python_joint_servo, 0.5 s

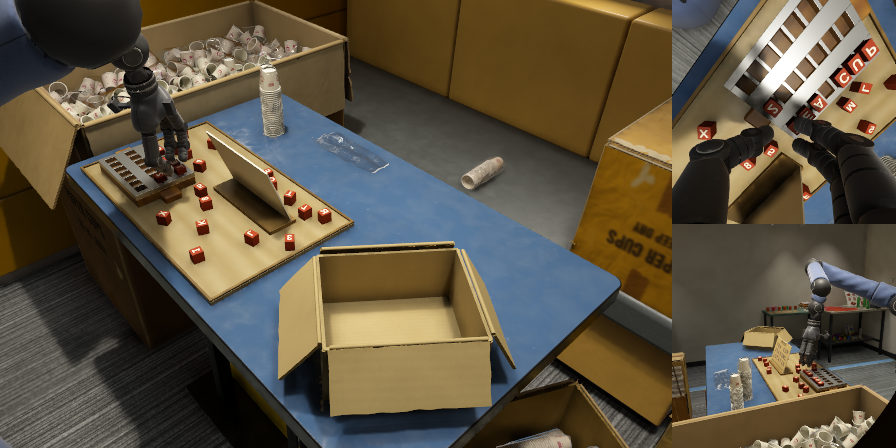R joints -4 113 -1 125 -68 7 130, 549 -599 837, 15 -7 -99, 99 -2 16, 24, tips 0 -25 177, 15 22 178, -15 22 178. Torso joints 484. Base. Camera -432 -1117 1492, 77 13 -62, 16 -99 0
arm.servo_j([-0.066, 1.970, -0.016, 2.181, -1.190, 0.117, 2.269])
arm.gripper.move(0.024)
arm.move_thumb(0.000, -0.025, 0.177)
arm.move_index(0.015, 0.022, 0.178)
arm.move_middle(-0.015, 0.022, 0.178)
torso.move(0.484)
base.move(0.000, 0.000, 0.000)

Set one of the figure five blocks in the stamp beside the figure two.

arm.servo_j([0.178, 2.017, -0.385, 2.247, -0.986, -0.129, 1.682])
arm.gripper.move(0.023)
arm.move_thumb(0.000, -0.024, 0.177)
arm.move_index(0.015, 0.021, 0.178)
arm.move_middle(-0.015, 0.023, 0.178)
